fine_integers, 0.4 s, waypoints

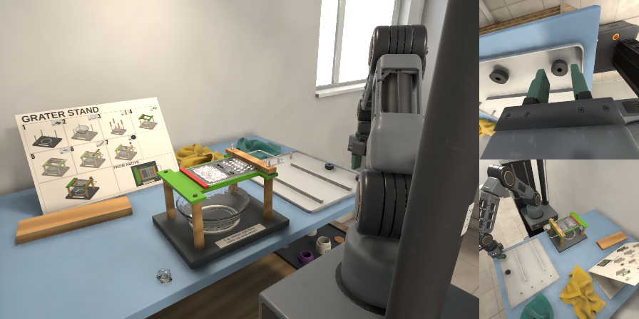R 359 -393 904, 1 0 -100, -100 3 -1, 39. Base. Camera -163 477 1305, 76 -54 -36, -59 -81 -2
35948,-39304,90403,-21901,22484,-105,3885,0,0,0

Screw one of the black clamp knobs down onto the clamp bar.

35953,-38968,87074,-21888,22508,-123,3885,5,1,3
